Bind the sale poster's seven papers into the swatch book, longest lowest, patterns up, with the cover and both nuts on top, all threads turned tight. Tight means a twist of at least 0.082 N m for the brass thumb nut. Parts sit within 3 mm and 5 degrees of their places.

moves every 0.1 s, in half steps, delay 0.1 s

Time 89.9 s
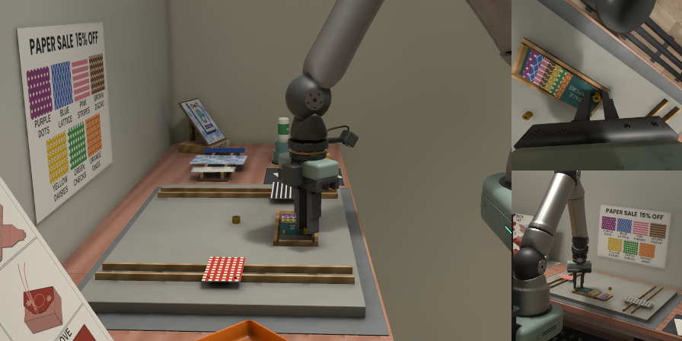C514 R522591517500600500564500423020e573458526

R500500500500394500500
R500500500500394500500
R499500501500394500500e499506531
R500500500500394500500
R500500500500394500500
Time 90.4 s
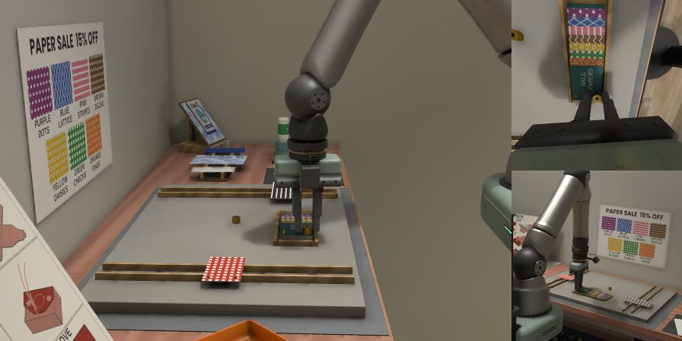C514 R522591517500600500599500514020e572459536

R499502501500394500500
R500500500500394500500
R501500499500394500500
R500500500500394500500
R500500500500394500500
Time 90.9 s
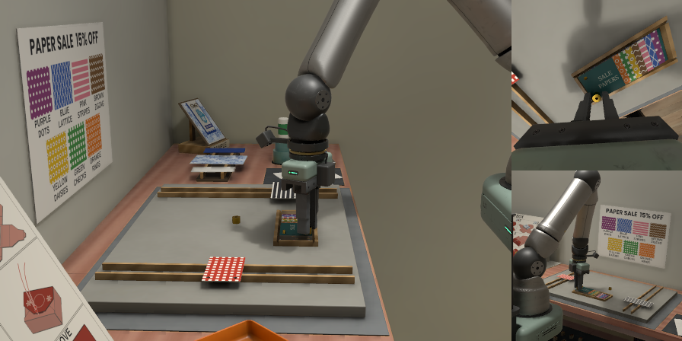C514 R522591517500600500540500592020e571462546

R500500500500394500500
R500500500500392500500
R500502500499400499500
R500502500499440499500
R500500500500480500500
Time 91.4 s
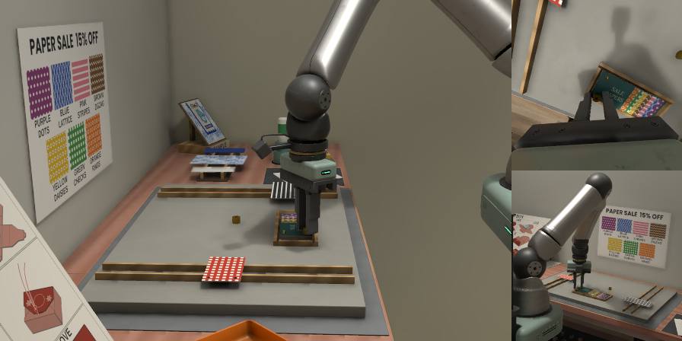C514 R522591517500600500449500586020e570468558

hold
hold
R500500500500500500493
hold
R500500500500502500494
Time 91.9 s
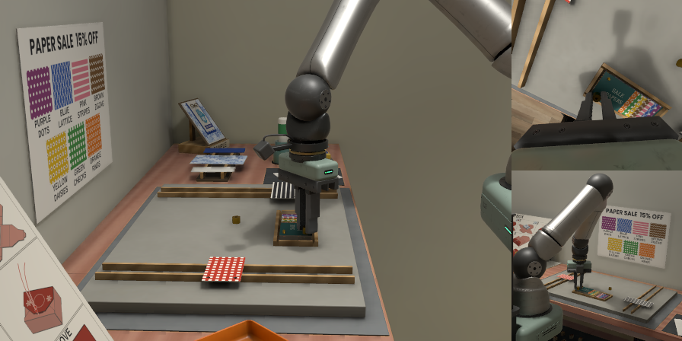C514 R522591517500600500445500584015e570468559

hold
R500500500500508500500
R500502500500544500504
R500502500500586500500
R500502500500604500500
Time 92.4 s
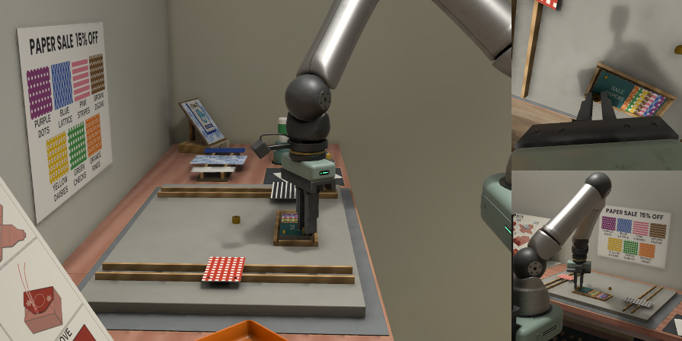C514 R522591517500600500467500594015e570467557

R500502500500606500500
R500502500500608500500
R500502500500608500500
R500502500500608500500
R500502500500608500500
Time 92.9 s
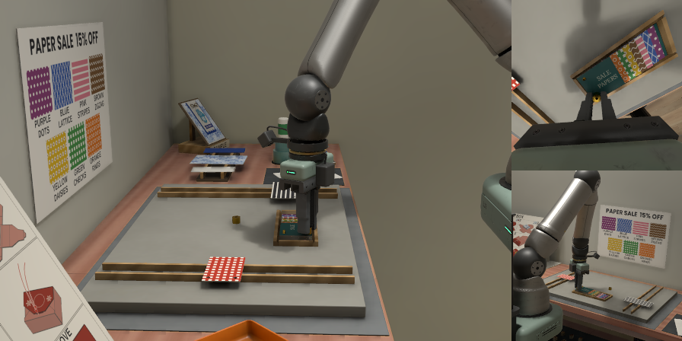C514 R522591517500600500563500577015e571462546

R500502500501606499500
R500502500501606499500
R500502500500608500500
R500502500500608500500
R500502500501606499500
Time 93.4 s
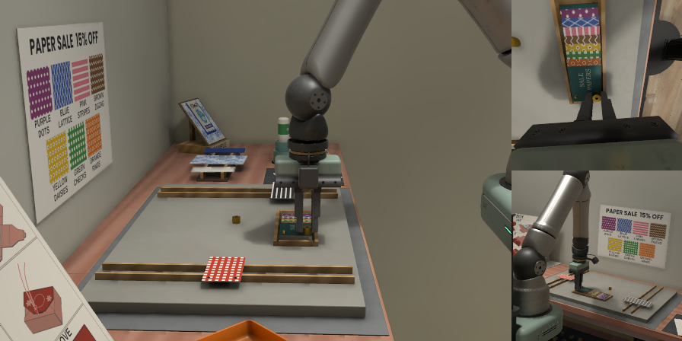C514 R522591517500600499599500486015e572459535

R500502500501606499500
R500502500500606500500
R500502500500608500500
R500502500500608500500
R500502500500606500500
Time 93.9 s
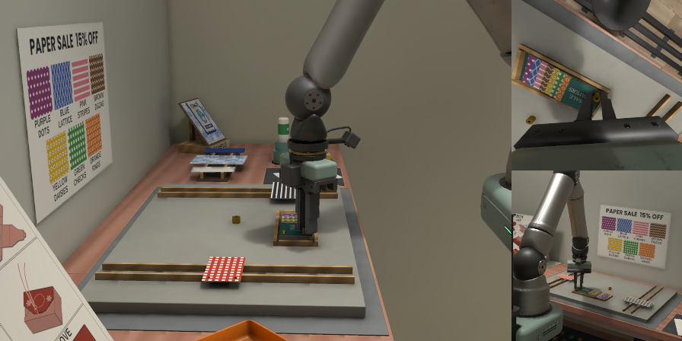C514 R522591517500600500540500408015e573458525

R500502500500606500500
R500502500500608500500
R500502500500608500500
R500502500500606500500
R500502500500606500500
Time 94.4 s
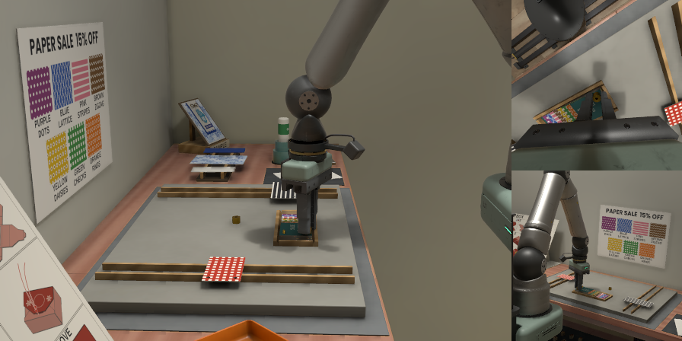C514 R522591517500600500443500418015e574458515

R500502500500608500500
R500502500500608500500
R500502500500608500500
R500502500500608500500
R500502500500608500500
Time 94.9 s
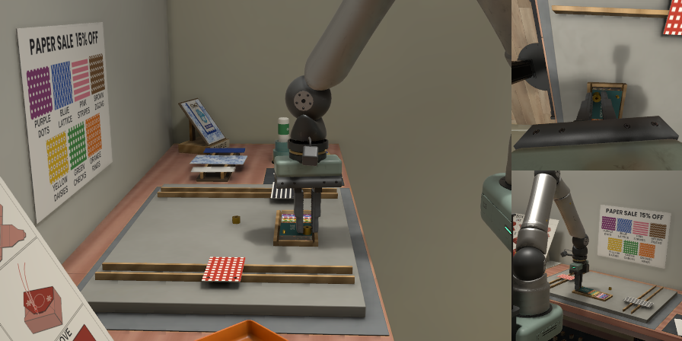C514 R522591517500600500400500506015e575460504

R500502500500608500500
R500502500500606500500
R500502500500608500500
R500502500500608500500
R500502500500608500500
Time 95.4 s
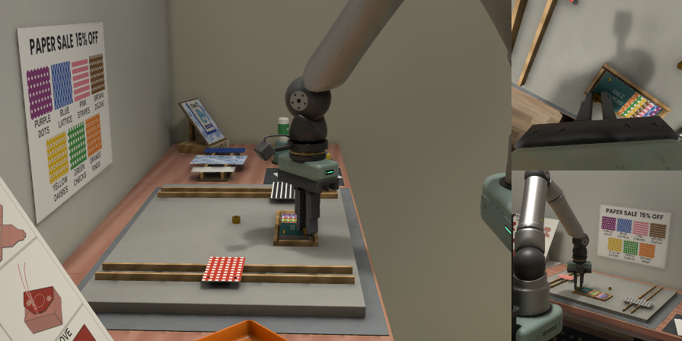C514 R522591517500600500452500588015e576463493

R500502500500602500504
R500502500501562499500
R500502500501522499500
R500502500500504500504
hold
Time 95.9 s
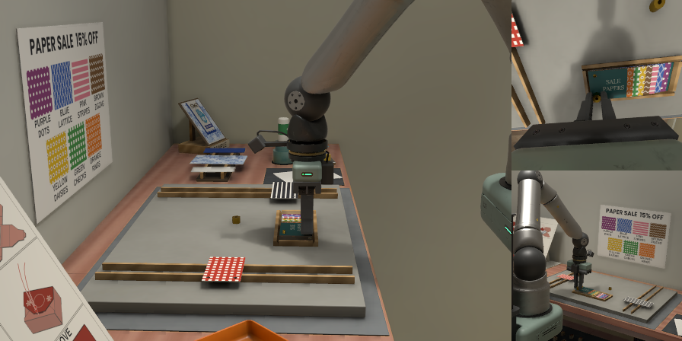C514 R522591517500600500509500600014e576467485

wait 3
R500502500500544500500e500514476
R500502500500578500500
R500502500500558500500
hold
R500502500500504500500
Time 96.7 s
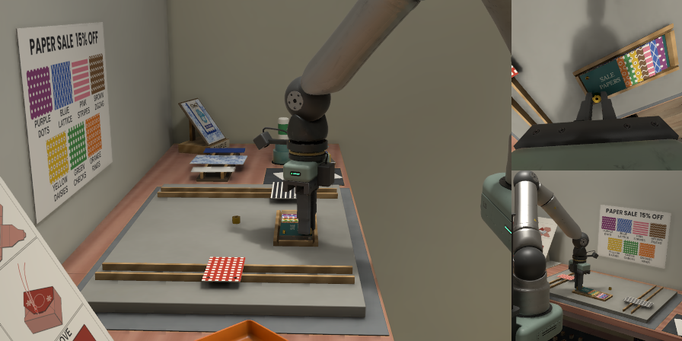C514 R522591517500600500544500590015e576470480

hold
R500502500500500500510
R500502500500500500508
R500500500
R500488500
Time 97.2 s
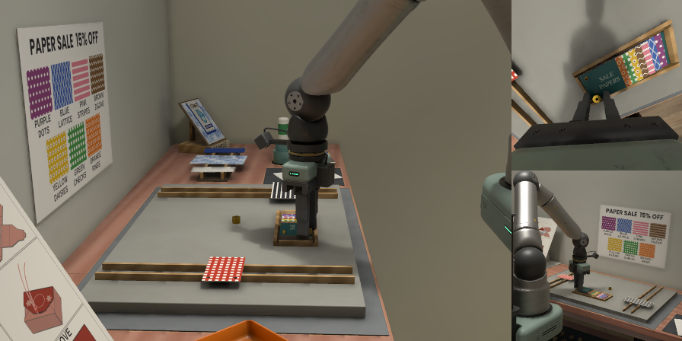C514 R522591517500600500546500589022e576470480

R500476500e515496489
R500482500
R500494500
hold
hold
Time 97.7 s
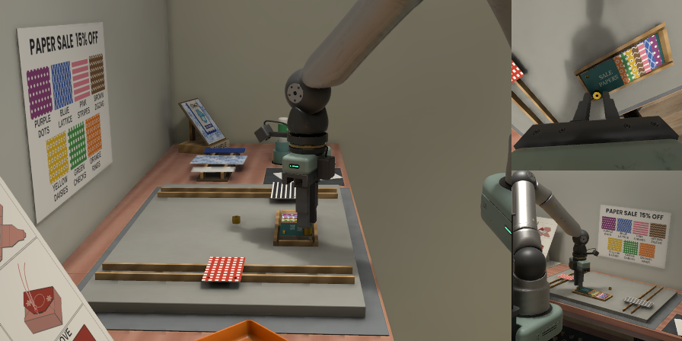C514 R522588517500600500546500589022e578469479

R492498506500474500500
R484496515500444500500
R474494522500420500500
R469494526500402500500
R467496527500396500500
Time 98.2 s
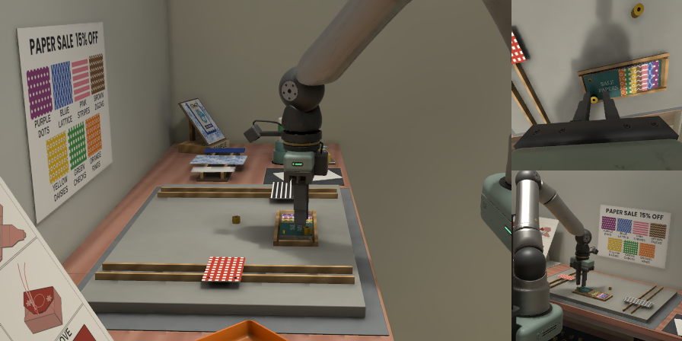C514 R519587519500600500510500599022e576468485

R469496528500394500500
R469498528500394500500
R469500528500394500500
R467500527499394501500
R467498527499394501500
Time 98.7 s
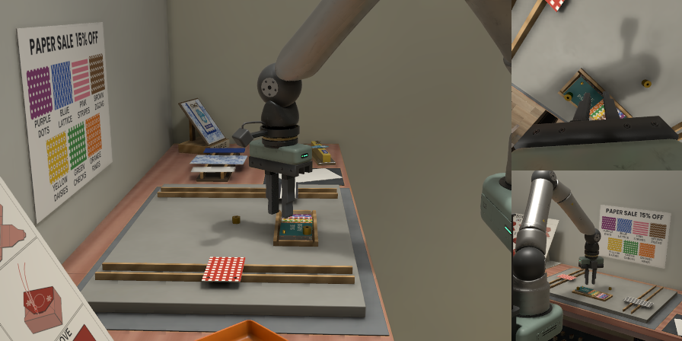C514 R510587527500600500422500562022e570466499

R469498528500396500500
R469500528500396500500
R469502528500394500500
R467502527500394500500
R467502527500396500500
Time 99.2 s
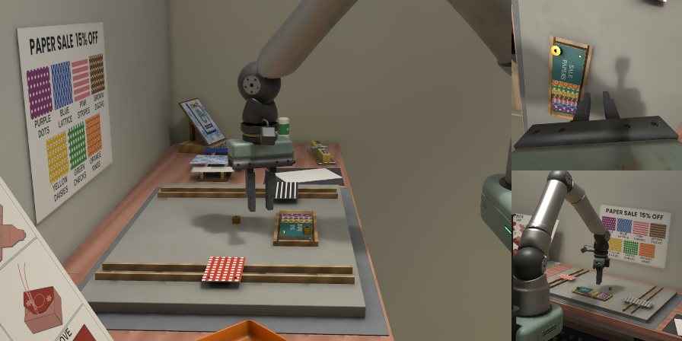C514 R501586535500600500406500467022e564467514

R469504528500396500500
R470510527500394500500
R469516526500398500500e479522543
R474516522500418500500e482520535
R482514516500440500500e487516526
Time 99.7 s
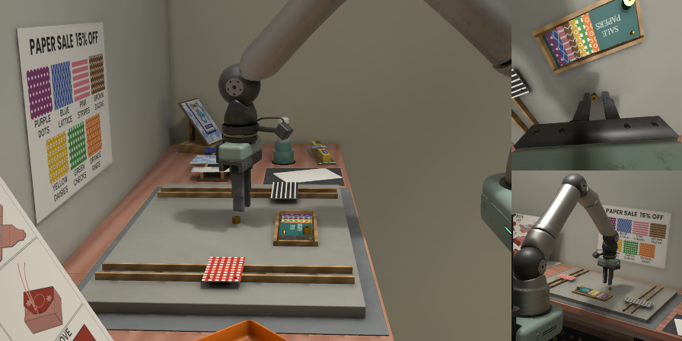C514 R492588542500600500476500403022e559471528

R490508508499468501500
R497506500
hold
R500502500
hold
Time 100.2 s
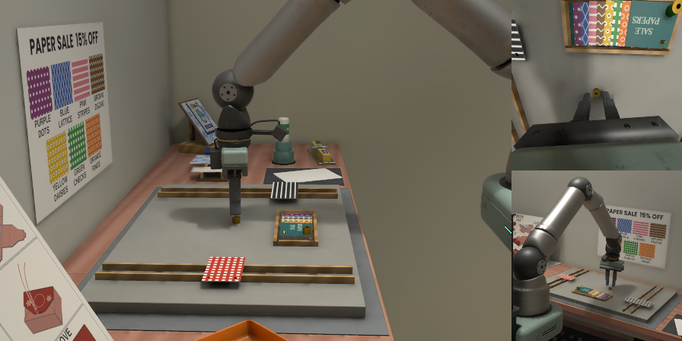C514 R490591544500600500504500400022e557473531

hold
R503512500
R504524501
R504522501
R501510501
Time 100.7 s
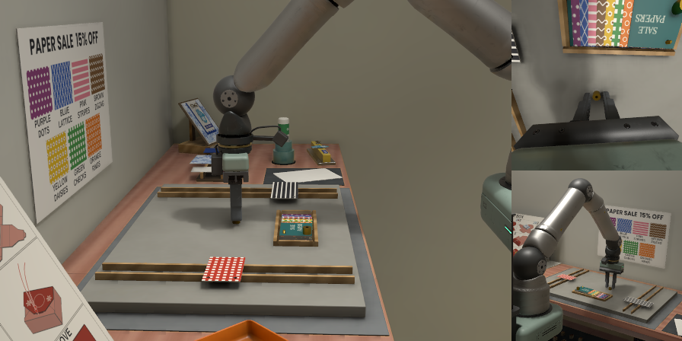C514 R490594545500600500504500400022e556474532

R500504500
hold
hold
hold
R500500500500500500493
hold
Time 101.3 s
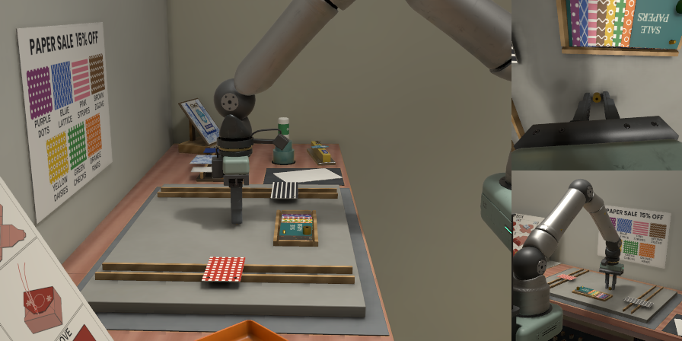C514 R490595545500600500504500400022e556475532

R500500500500500500494
hold
R500500500500500500494
R500500500500500500504
R500488500
R500470500
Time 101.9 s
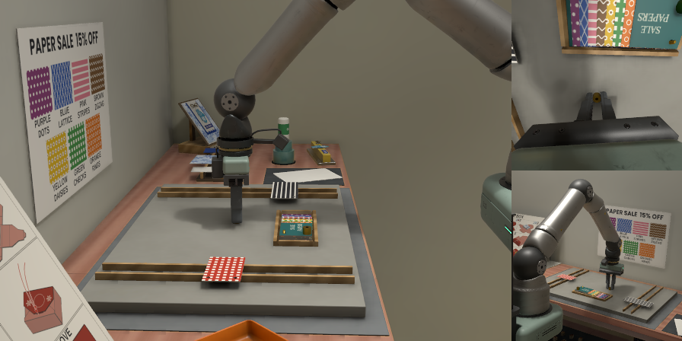C514 R490595545500600500504500400014e556475532

R504464496501484499500
R508474488501460499500
R513484482500434500500
R517484478500410500500
R520484475500398500500
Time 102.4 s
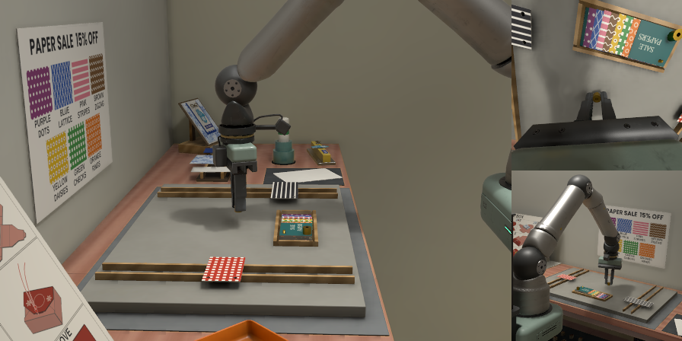C514 R492588542500600500532500405014e560470533

R521488474500396500500
R523492472500396500500
R523496472499396499500
R520498472499394499500
R521500474500394500500
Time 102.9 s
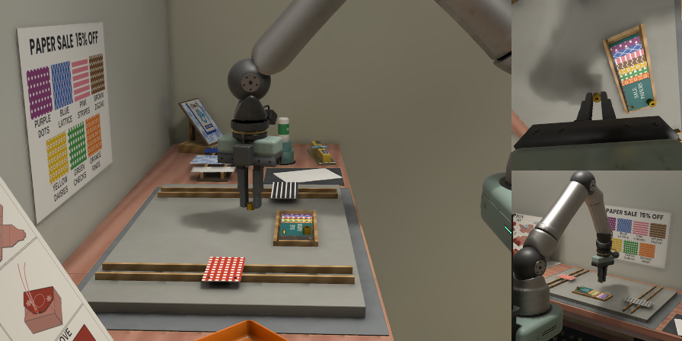C514 R498585535500600500597500475014e565466539

R521500474500396500500
R521500474500396500500
R521502474500394500500
R520502472499394501500
R520502472499396499500
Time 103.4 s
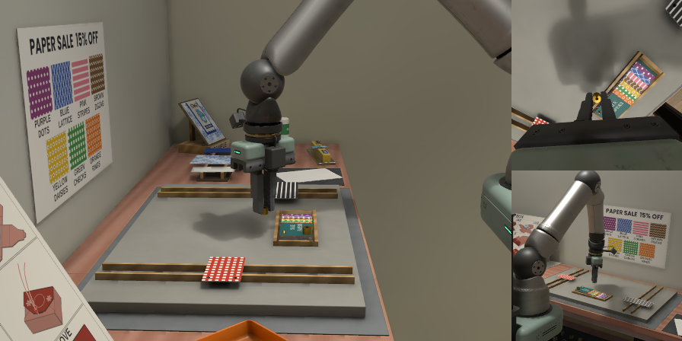C514 R504585528500600501573500568014e568465546

R521504474499396499500
R521506474500394500500
R523508472500394500500
R520508475500408500500e496518534
R516506482500430500500e495526547
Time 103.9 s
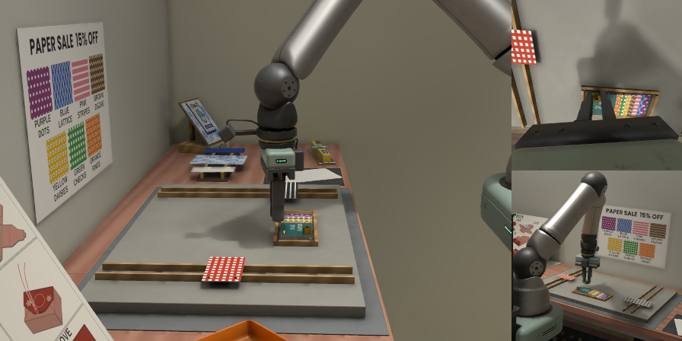C514 R510587520500600500481500598014e568467553

R508506491499456499500e495528544
R501508496499480499500e493522529
R500506497e495512514
Re499504504
hold
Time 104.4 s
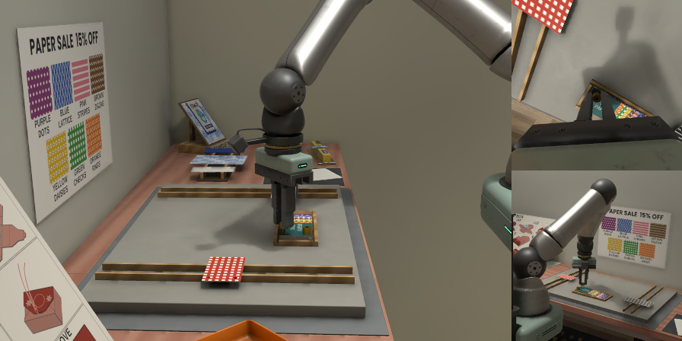C514 R512588517500600500447500585014e567473562

R500500500
hold
R500502500
R500506500
R500510500
R500510500
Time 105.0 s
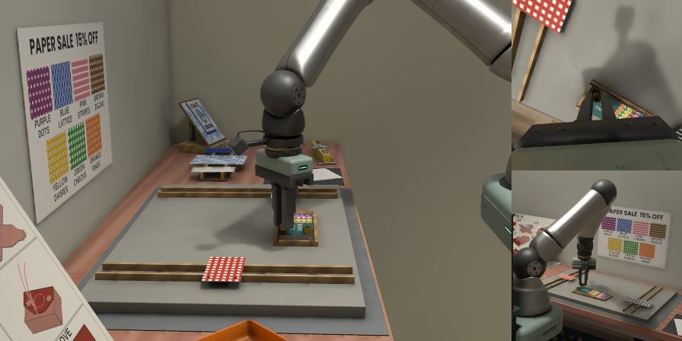C514 R512589517500600500447500585014e566473562

R500508500
hold
hold
R500502500500544500500
R500502500500590500500
R500502500500606500500
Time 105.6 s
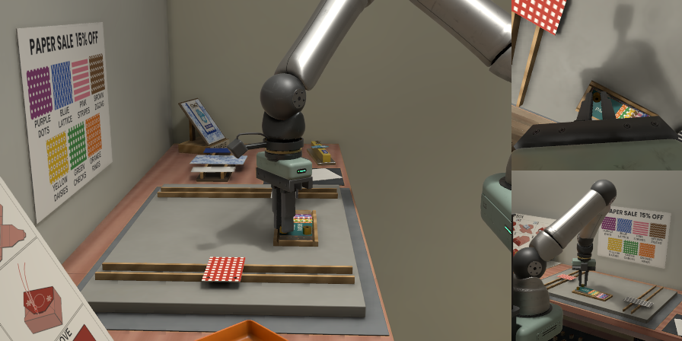C514 R512590517500600500459500591014e566473560

R501502501500608500500
R501502501500608500500
R501502501500606500500
R500502500501606499500
R500502500501608499500
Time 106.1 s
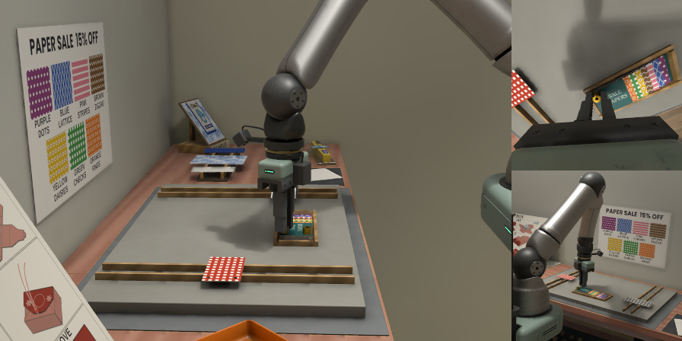C514 R512590517500600500556500583014e567467549

R500502500500608500500
R500502500500606500500
R500502500500606500500
R500502500500606500500
R500502500500606500500
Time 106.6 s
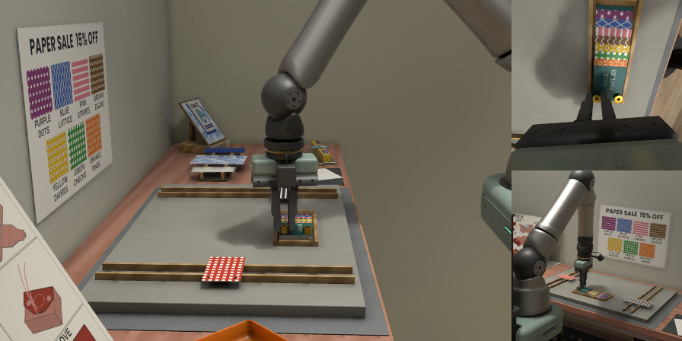C514 R512590518500600500600500496014e568463538

R500502500500606500500
R500502500500608500500
R500502500500608500500
R500502500500606500500
R500502500500606500500
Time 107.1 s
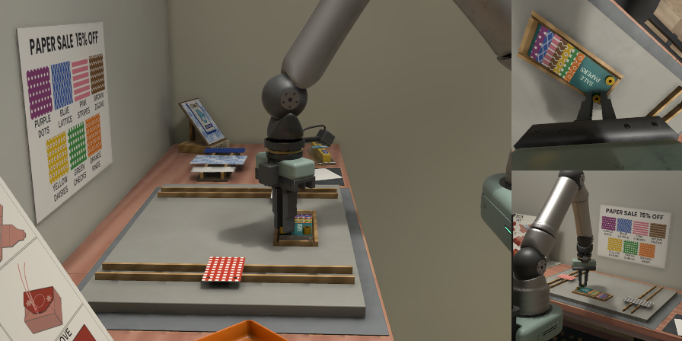C514 R512590517500600500549500413014e569462527

R500502500500606500500
R500502500500608500500
R500502500500608500500
R499502499499606499500
R499502499499606499500
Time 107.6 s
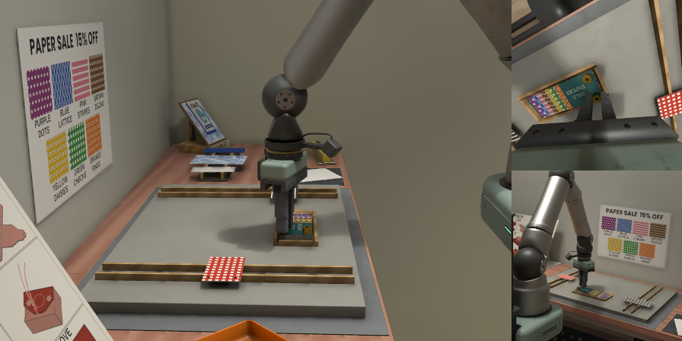C514 R512591517500600500451500413014e569462516

R499502499500606500500
R500502500500606500500
R500502500500606500500
R500502500500606500500
R500502500500606500500
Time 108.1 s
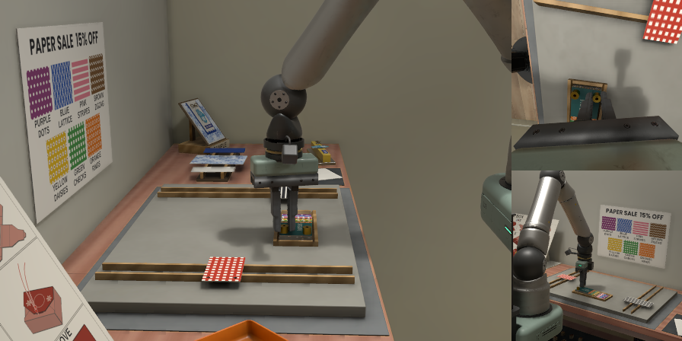C514 R512591517500600499400500495014e570463506

R500502500500606500500
R500502500501606499500
R500502500501606499500
R500502500500606500500
R500502500500608500500
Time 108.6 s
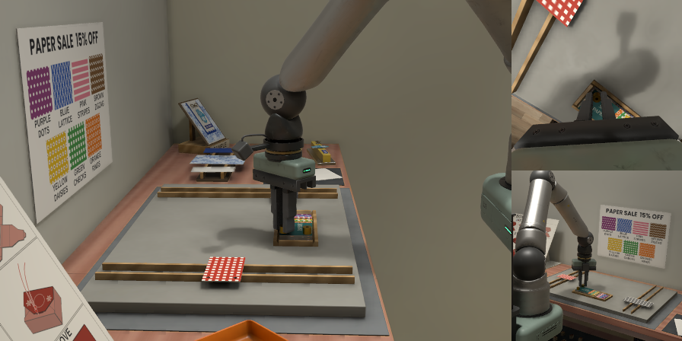C514 R512591517500600500443500582014e570467495

R500502500500606500500
R500502500501606499500
R501504501501600499500e502536445
R500502500500562500500
R500502500500520500500e499514480
